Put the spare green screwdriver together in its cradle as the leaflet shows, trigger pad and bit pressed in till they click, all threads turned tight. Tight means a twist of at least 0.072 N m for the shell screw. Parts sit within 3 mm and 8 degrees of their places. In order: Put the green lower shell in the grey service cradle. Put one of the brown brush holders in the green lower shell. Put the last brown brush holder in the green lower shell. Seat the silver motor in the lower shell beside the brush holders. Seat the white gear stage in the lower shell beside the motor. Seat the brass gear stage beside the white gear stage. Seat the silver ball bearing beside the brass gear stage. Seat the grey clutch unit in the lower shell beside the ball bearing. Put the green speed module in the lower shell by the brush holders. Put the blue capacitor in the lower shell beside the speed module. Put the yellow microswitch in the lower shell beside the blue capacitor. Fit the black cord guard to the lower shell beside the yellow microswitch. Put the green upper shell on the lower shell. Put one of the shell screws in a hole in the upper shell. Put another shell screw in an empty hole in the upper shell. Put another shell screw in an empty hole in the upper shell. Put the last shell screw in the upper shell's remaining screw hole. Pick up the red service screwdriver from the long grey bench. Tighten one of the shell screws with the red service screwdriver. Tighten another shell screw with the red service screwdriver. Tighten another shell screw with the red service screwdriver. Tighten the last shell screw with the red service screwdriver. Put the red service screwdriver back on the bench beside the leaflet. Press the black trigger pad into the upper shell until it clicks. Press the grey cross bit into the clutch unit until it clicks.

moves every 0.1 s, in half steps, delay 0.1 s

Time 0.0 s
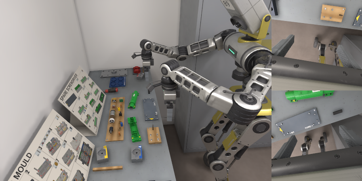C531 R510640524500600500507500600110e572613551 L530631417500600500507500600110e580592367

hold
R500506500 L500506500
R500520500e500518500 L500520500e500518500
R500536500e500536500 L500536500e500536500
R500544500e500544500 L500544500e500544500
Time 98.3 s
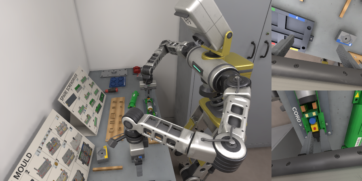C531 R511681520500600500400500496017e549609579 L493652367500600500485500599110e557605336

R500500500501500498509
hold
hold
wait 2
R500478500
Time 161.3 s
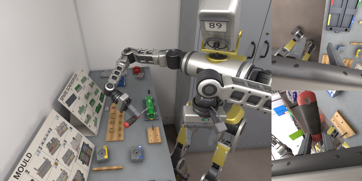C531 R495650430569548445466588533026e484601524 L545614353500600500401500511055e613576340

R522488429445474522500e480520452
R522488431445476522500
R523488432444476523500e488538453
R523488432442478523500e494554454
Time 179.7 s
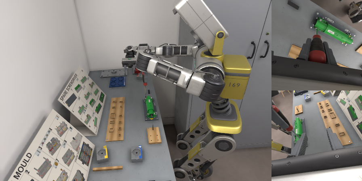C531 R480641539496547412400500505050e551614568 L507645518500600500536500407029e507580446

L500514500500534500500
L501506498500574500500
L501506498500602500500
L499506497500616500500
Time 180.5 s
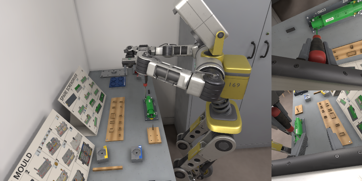C531 R480641539496547412400500505050e551614568 L506646518500600500438500422029e506584446

L498506499500624500500
L498506499500624500500
L498506499500624500500
L500506500500624500500
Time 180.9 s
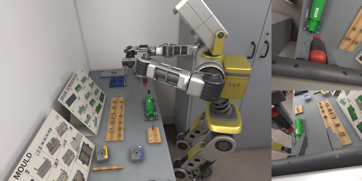C531 R480641539496547412400500505050e551614568 L506646518500600500400500500029e506586446

L499506502500624500500
L499506502498624499500
L499506502498624499500
L500506500500624500500
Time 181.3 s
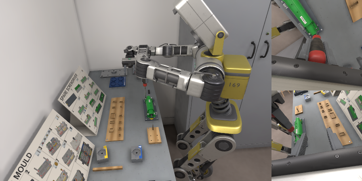C531 R480641539496547412400500505050e551614568 L506646518500600500437500578029e505588446

L500506500500624500500
L500506500498624499500
L500506500498624499500
L500506500498622499500
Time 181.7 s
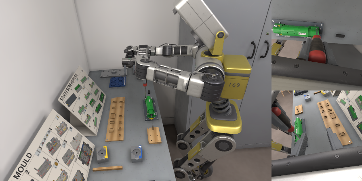C531 R480641539496547412400500505050e551614568 L506646518500600500522500598029e505590446

L500506500498612499500
L500506500498594499500
L501506498500558500500
hold
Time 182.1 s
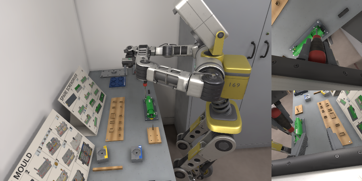C531 R480641539496547412400500505050e551614568 L506646518500600500585500553029e505591446

L500506500
L500506500498502499500
hold
hold
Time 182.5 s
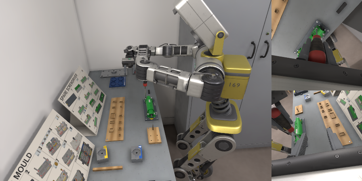C531 R480641539496547412400500505050e551614568 L506646518500600500590500544029e505591446

L500496500
L500488500498494499500
L500488500500464500500
L500494500500428500500
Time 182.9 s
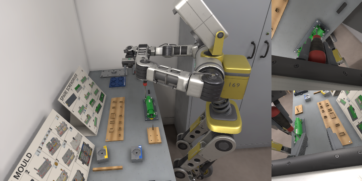C531 R480641539496547412400500505050e551614568 L506645518500600500587500549029e505590446

L498498499500400500500
L498500499500386500500
L499500497500380500500
L501500498500378500500
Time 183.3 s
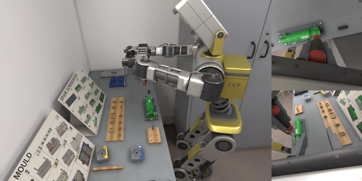C531 R480641539496547412400500505050e551614568 L506645518500600500531500595029e506589446

L501500498500378500500e501486498
L501500498500378500500
L501498498500378500500
L501500498500378500500
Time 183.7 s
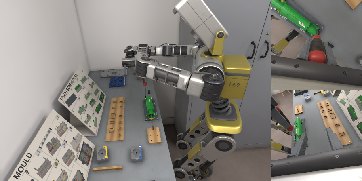C531 R480641539496547412400500505050e551614568 L506645518500600500445500583029e506587446

L500500500500378500500
L500500500499378502500
L502498501499378502500
L503498499500380500500
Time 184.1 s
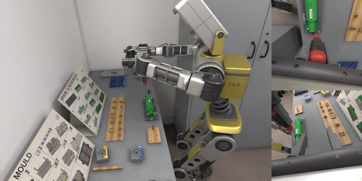C531 R480641539496547412400500505050e551614568 L506645518500600500400500509029e506585446

L503500499502380501500
L500500500500378500500
L502500501500378500500
L501500503500378500500
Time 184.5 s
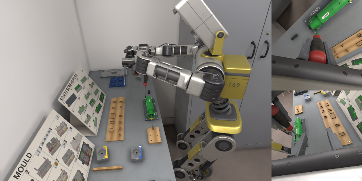C531 R480641539496547412400500505050e551614568 L506645518500600500431500428029e506583446

L502500501500378500500
L499498502500380500500
L499498502500390500500
L501500503500408500500
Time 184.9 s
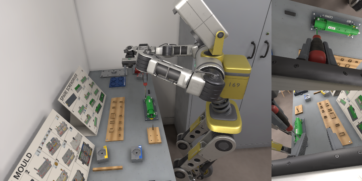C531 R480641539496547412400500505050e551614568 L507645518500600500512500401029e507581446

L500510500500446500500
L501516498500486500500
L501512498500534500500
L501506498500574500500
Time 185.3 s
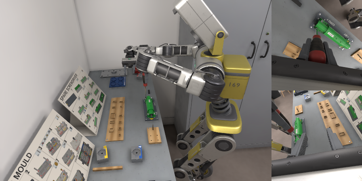C531 R480641539496547412400500505050e551614568 L507646518500600500540500408029e507580447

L501506498498602499500
L499506497498616499500
L499506497500622500500
L499506497500624500500
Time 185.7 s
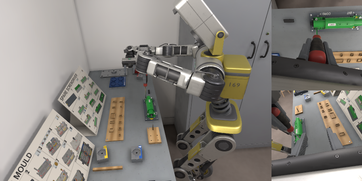C531 R480641539496547412400500505050e551614568 L507646518500600500467500406029e507583446

L498506499498624499500
L498506499498624499500
L498506499500624500500
L498506499500624500500
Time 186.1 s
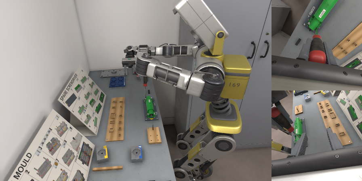C531 R480641539496547412400500505050e551614568 L506646518500600500406500467029e506585446

L498506499500624500500
L498506499500624500500
L500506500500624500500
L499506502498624499500
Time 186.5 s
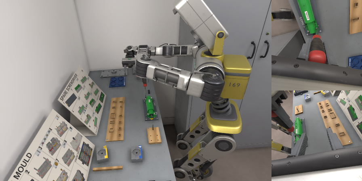C531 R480641539496547412400500505050e551614568 L506646518500600500415500553029e505587446

L499506502498624499500
L500506500500624500500
L500506500500624500500
L499506502498624499500
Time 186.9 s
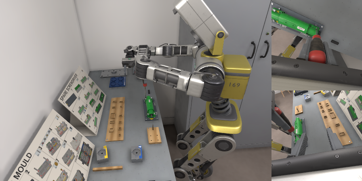C531 R480641539496547412400500505050e551614568 L506646518500600500488499599029e505589446

L499506502498624499500
L502506501500622500500
L502506501500612500500
L502506501500594500500
